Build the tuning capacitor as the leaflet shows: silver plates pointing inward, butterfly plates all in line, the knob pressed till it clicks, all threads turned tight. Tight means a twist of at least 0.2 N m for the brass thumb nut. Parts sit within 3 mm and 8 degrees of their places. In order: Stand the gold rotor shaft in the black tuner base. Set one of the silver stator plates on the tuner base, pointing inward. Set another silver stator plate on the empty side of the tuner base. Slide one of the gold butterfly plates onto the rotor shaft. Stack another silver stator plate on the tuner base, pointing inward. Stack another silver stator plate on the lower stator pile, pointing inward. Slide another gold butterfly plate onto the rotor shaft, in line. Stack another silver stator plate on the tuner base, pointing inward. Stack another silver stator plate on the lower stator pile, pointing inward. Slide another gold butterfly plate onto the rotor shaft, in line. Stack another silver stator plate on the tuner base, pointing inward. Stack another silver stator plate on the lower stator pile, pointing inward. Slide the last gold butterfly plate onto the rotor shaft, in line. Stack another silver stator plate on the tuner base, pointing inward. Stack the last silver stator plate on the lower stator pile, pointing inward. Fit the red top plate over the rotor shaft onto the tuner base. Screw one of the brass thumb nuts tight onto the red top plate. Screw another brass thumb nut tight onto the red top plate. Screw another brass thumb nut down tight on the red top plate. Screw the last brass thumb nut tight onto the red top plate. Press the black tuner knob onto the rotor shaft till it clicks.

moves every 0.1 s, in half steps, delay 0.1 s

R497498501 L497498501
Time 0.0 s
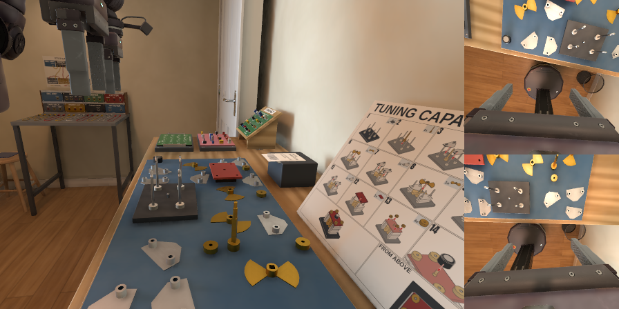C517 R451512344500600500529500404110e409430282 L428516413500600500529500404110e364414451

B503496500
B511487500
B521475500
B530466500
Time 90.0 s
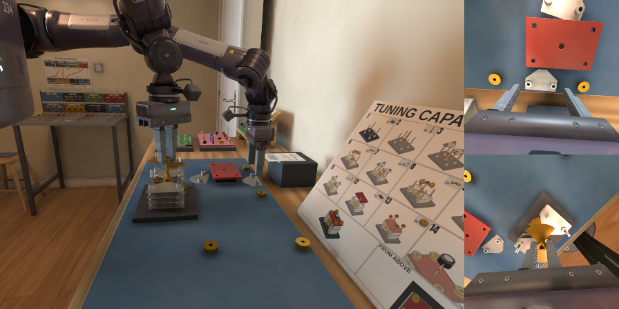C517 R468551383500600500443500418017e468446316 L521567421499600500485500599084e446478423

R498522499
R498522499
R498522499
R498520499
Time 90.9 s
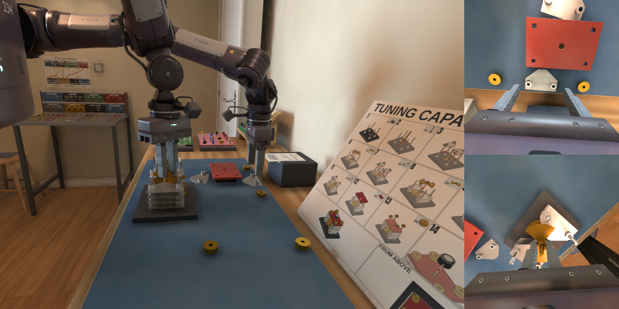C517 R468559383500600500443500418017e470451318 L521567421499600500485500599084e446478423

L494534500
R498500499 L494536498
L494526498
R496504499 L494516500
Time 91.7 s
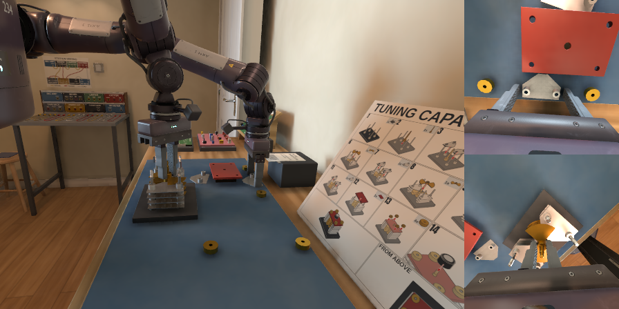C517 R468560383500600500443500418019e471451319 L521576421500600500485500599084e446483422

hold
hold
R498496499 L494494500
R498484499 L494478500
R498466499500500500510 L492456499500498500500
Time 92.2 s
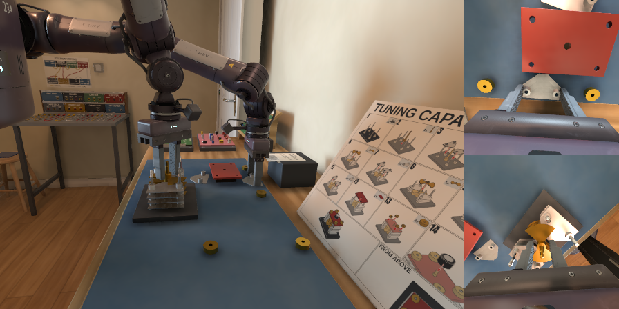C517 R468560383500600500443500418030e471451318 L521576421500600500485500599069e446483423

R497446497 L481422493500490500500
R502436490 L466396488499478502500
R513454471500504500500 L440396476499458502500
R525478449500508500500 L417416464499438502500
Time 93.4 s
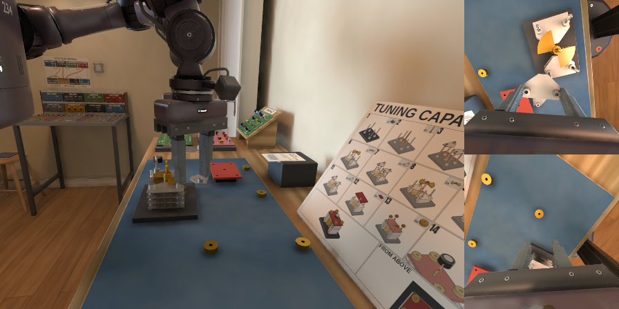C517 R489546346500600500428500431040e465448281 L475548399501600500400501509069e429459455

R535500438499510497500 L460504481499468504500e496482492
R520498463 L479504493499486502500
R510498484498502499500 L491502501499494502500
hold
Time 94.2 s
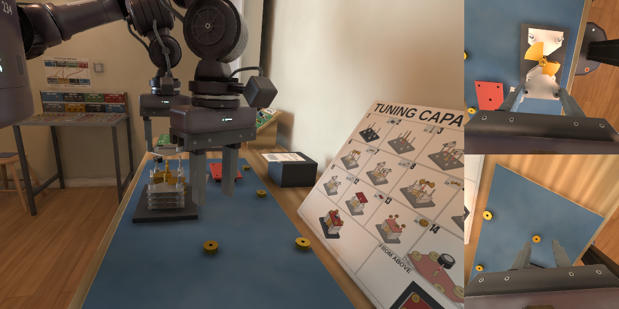C517 R498547331500600500423500436040e462450271 L465548395499600500402499481069e428455454

L500500500
R497498503
L499498502
R496498501
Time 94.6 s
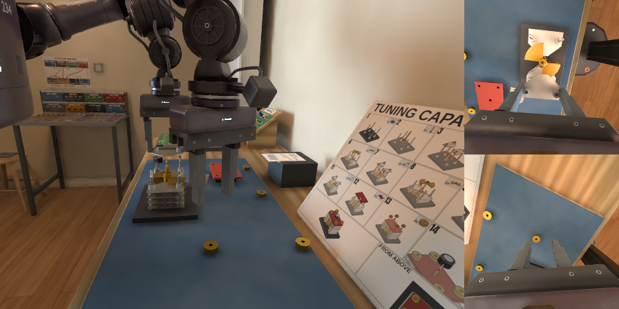C517 R498547331500600500423500436040e462450271 L465549394499600500402499481069e428455454

L497498501
hold
L498502499
L498504499
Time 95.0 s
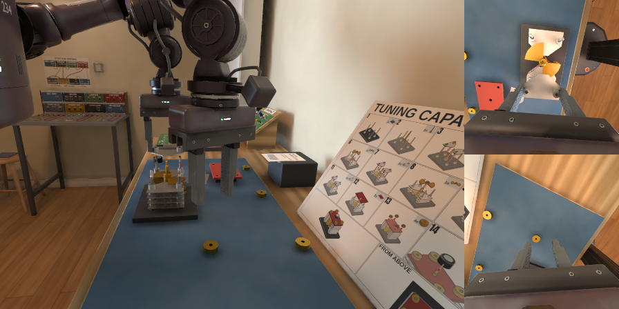C517 R497547331500600500423500436040e462450271 L465548395499600500402499481069e428455454

L497506501
L497508501
L496510501
L497510501
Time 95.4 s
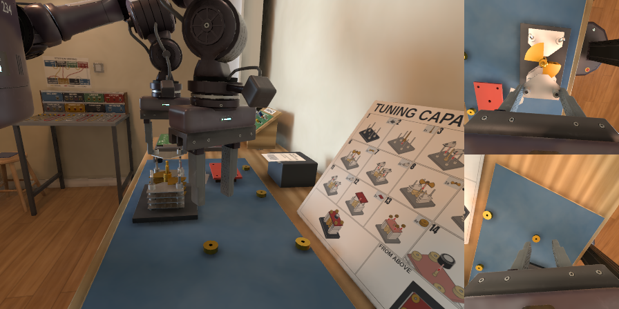C517 R497547331500600500423500436040e462450271 L466550394499600500402499481069e428456454

L497510501
R497498501 L497512501
L497510501
L497510501
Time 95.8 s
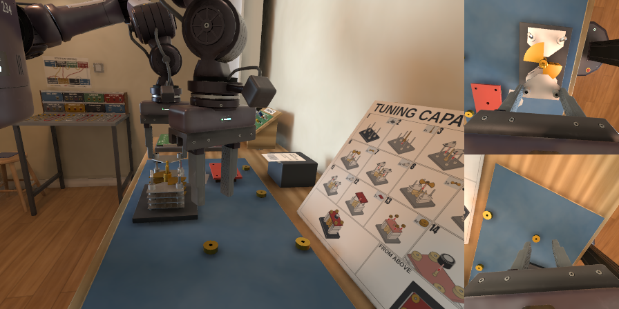C517 R497547331500600500423500436040e462450271 L466553394500600500402500482069e429457454

L497510501
L497510501
L497506501
L497504501
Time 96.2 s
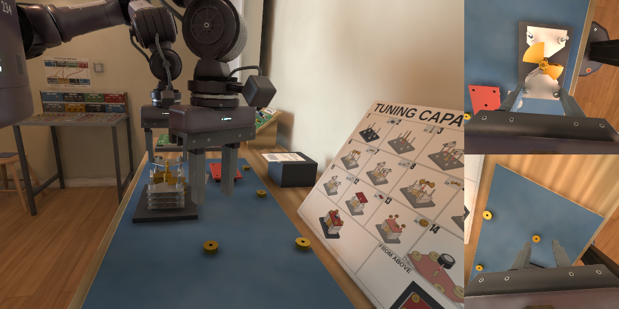C517 R497547331500600500423500436040e462450271 L466555394500600500402500481069e430458453

hold
hold
L496508501
L496516501
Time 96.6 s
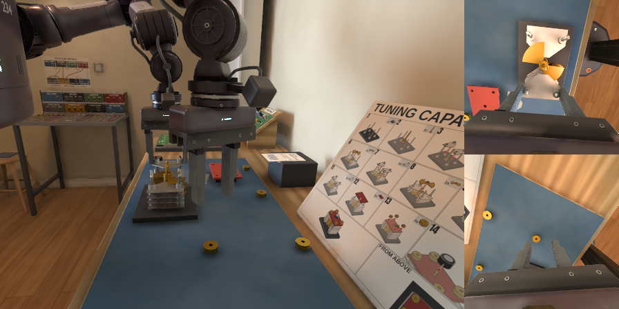C517 R497547331500600500423500436040e462450271 L466556394499600500402499481069e430459453

L497514501
L497508501500500500513
hold
L496500501
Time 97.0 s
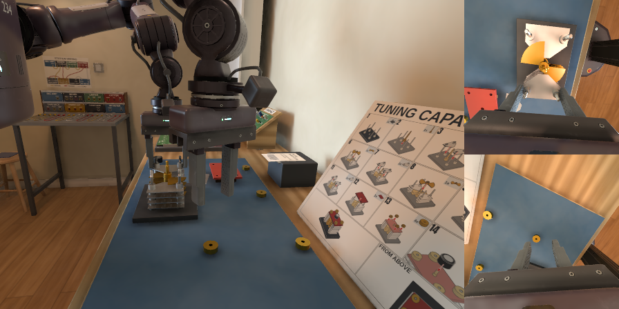C517 R498547331500600500423500436040e462450271 L466559394500600500402500481069e431460453

hold
hold
hold
L497496501
L497482501
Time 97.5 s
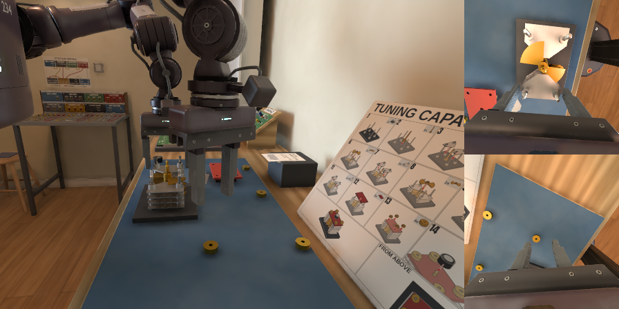C517 R497547331500600500423500436040e462450271 L465559394500600500402500482082e431461453

L497468501
L499460502501500498503e490476498
L499460504500496500500e489476500
L507474515500478500500
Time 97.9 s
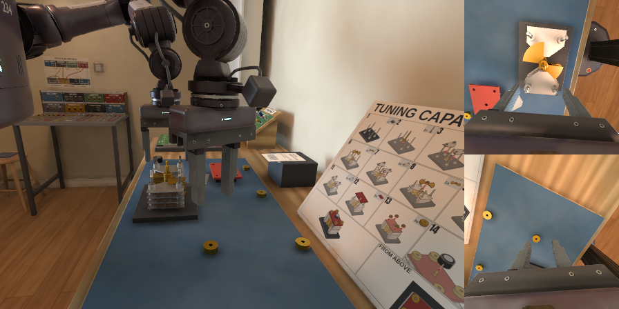C517 R497547331500600500423500436040e462450271 L466553394500600500402500482082e429457454

L516490531500458500500e491502512
L527498550500436500503e487494512
L535500562500418500500e485496518
L536500564500410500500e491512520
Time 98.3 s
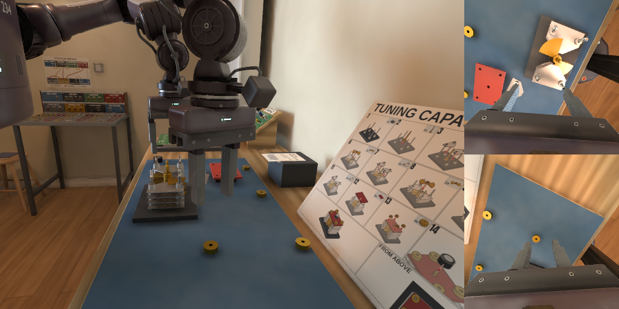C517 R498547331500600500423500436040e462450271 L471550403500600500416500445085e425455457

L536502564500410500500e494524521
L536516564500412500500e498528518
L534536559500418500500e504534512
L524560545501438498500
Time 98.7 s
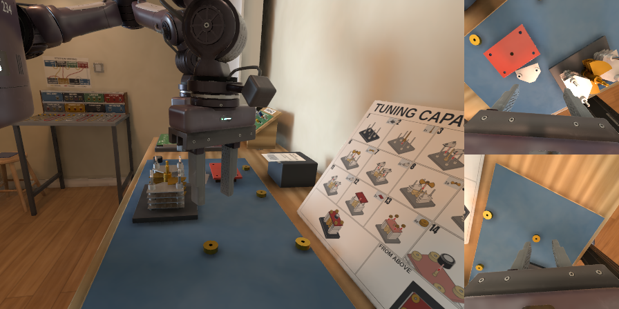C517 R497547331500600500423500436040e462450271 L478551415500600500462499407085e424459461

L515574529501460498500
L506560513500480500500
L501538504
L498518499501500498500
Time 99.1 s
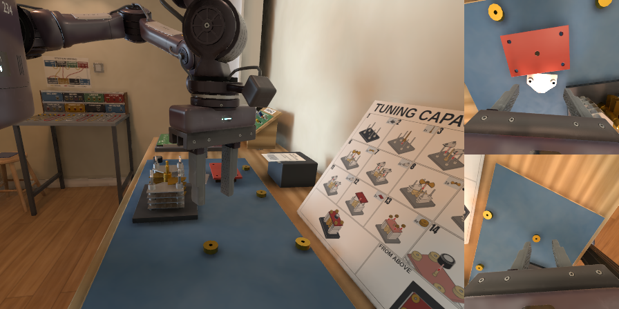C517 R497547331500600500423500436040e462450271 L483565422500600500496500400085e426468462

hold
hold
hold
hold
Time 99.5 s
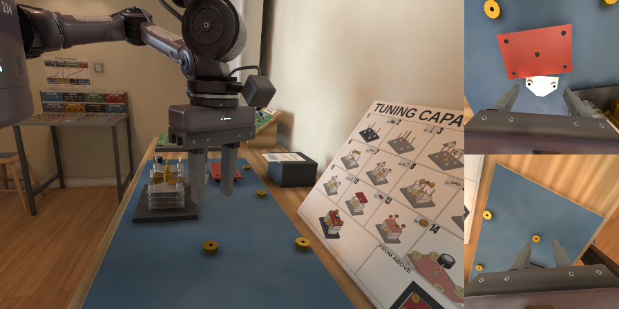C517 R497547331500600500423500436040e462450271 L483568422500600500496500400085e427470462

hold
L497516501
L496532501
L496534499
L498526499
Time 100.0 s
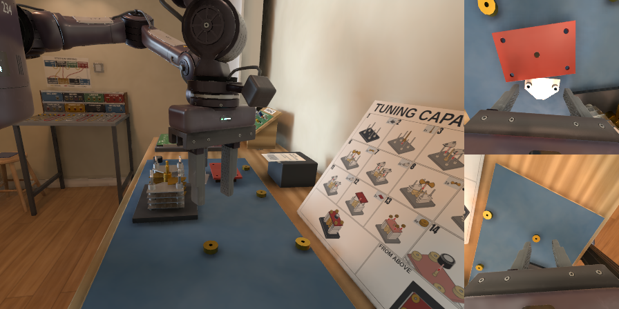C517 R497547331500600500423500436040e462450271 L483572422500600500496500400085e427472462

L498516499e510508491
L498508499500500500480e507500492
L497502501
hold
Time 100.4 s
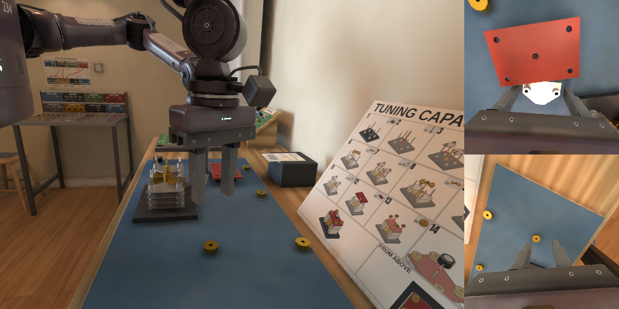C517 R497547331500600500423500436040e462450271 L483576422500600500496500400085e429473461

hold
hold
hold
hold
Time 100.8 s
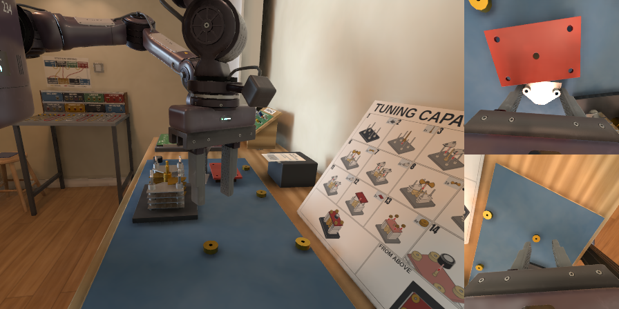C517 R497547331500600500423500436040e462450271 L483576422500600500496500400069e428473461

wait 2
L498496499
L496492501
L491492501
L489490502
L491480501
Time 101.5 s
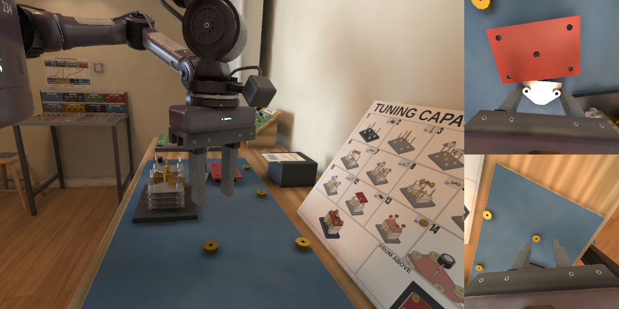C517 R497547331500600500423500436040e462450271 L482574422500600500496500400069e427472462

L494462498500502500500
L494434487500510500500
L491410473500520500500
L486406450500536500500e500442477
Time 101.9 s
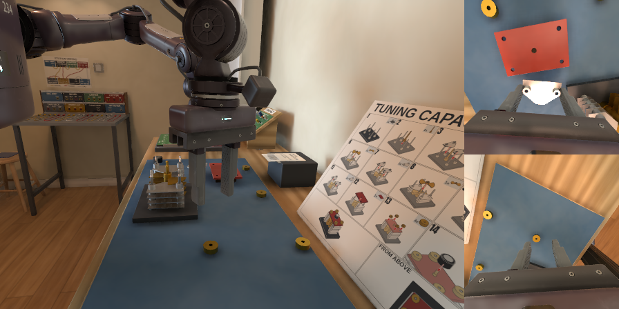C517 R497547331500600500423500436040e462450271 L481564420500600500491500400069e426469463

L483416430500552500500e507428456
L479444412500568500500e518442445
L475474398500578500500e529466438
L475492393499580502500e534480434
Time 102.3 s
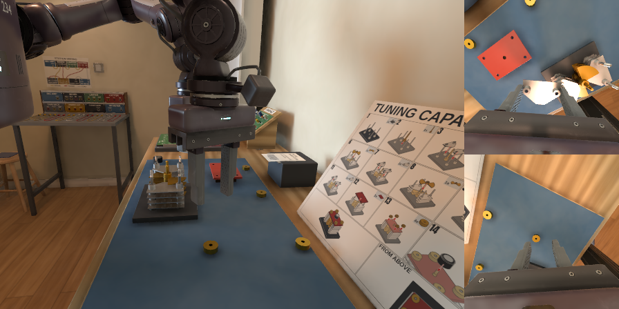C517 R497547331500600500423500436040e462450271 L476548400500600500442500419069e428453452

L476498396500580500500e531482431
L475498399498576499500
L475498410500568500500
L483498430500552500500
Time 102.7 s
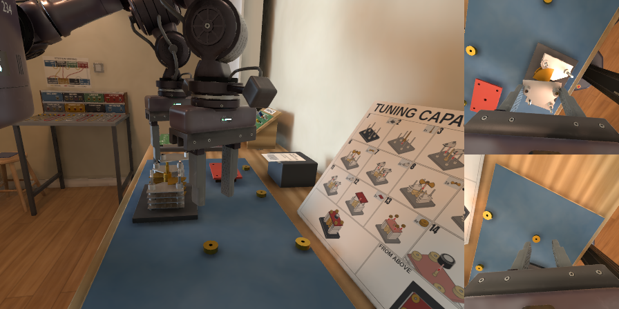C517 R497547331500600500423500436040e462450271 L471548378500600500407500464069e434450437

L488500451498538499500
L492500476498522499500
L495500492
hold
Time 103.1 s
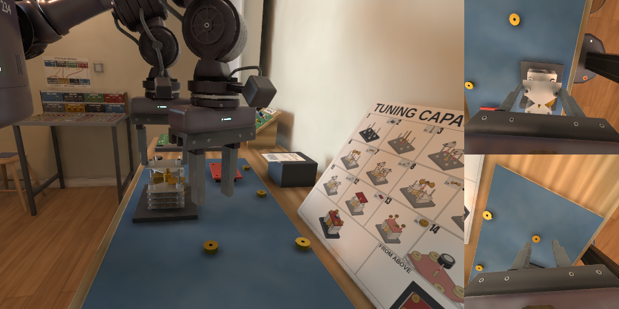C517 R497547331500600500423500436040e462450271 L470548371500600500402500482069e436449432

L497500501500500500500
hold
hold
hold
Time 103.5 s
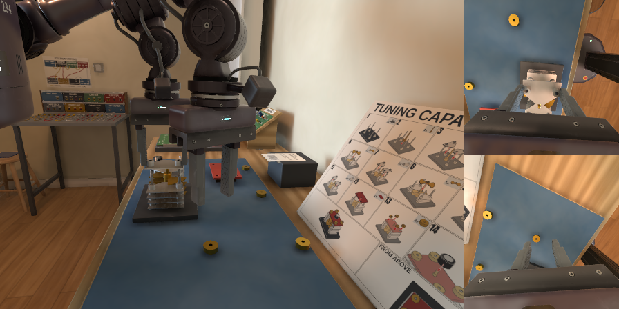C517 R497547331500600500423500436040e462450271 L470548371500600500402500482069e436449431

L497502501
L497506503
L497508503
L497508501
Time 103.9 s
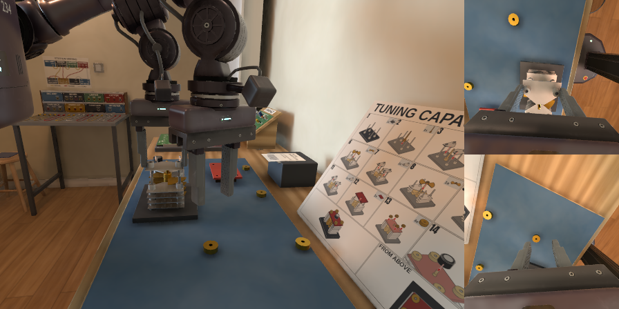C517 R497547331500600500423500436040e462450271 L470550371500600500402500482069e436450431

L497510501
L497510501
L497510501
L497510501
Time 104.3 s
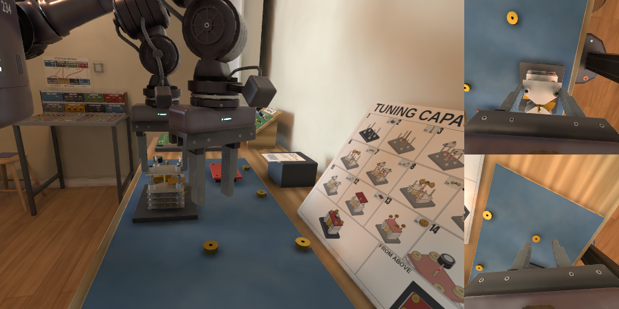C517 R497547331500600500423500436040e462450271 L470552371500600500402500482069e437452431

L496510501
L496508501
L497508501
L497508501
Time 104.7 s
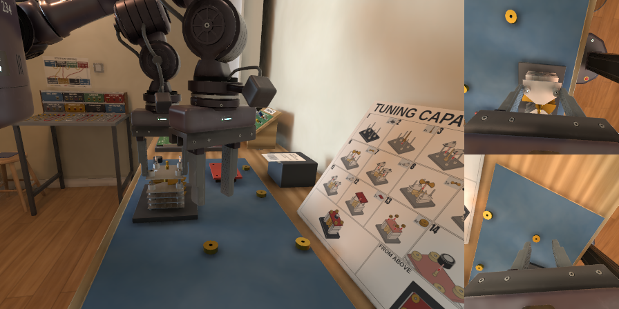C517 R497547331500600500423500436040e462450271 L470554371500600500402500482069e438453431

L497508501
hold
L499500502
L497500501
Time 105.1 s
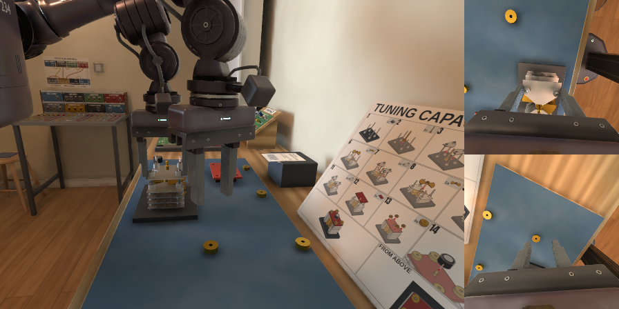C517 R497547331500600500423500436040e462450271 L470554371500600500402500482069e438453431

hold
hold
hold
hold
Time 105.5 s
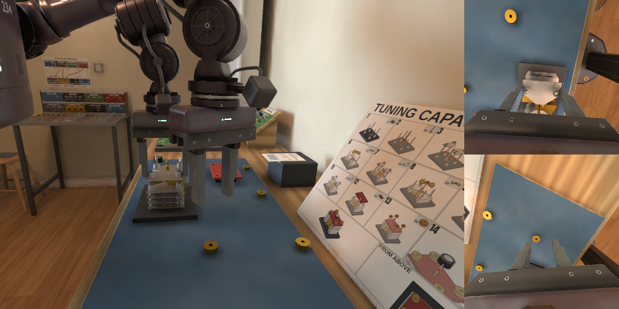C517 R497547331500600500423500436040e462450271 L470555371500600500402500482069e438453431

hold
L497500501
L497504501
hold
hold
